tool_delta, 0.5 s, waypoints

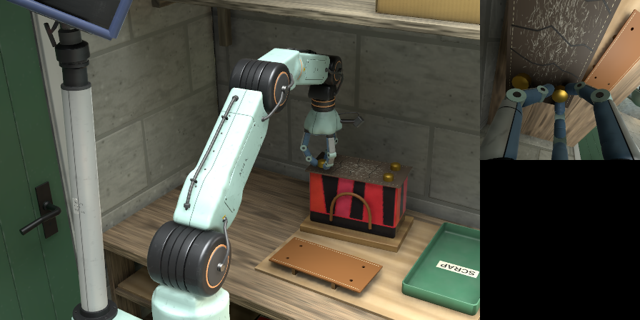R 178 784 1589, -1 100 0, -63 -1 -77, 21, tips 0 -19 146, 17 8 146, -16 9 146. Base. Camera 990, -2 44 90, 100 5 0

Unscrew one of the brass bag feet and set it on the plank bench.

R481522467515492545485t500510496i488492494m512492494
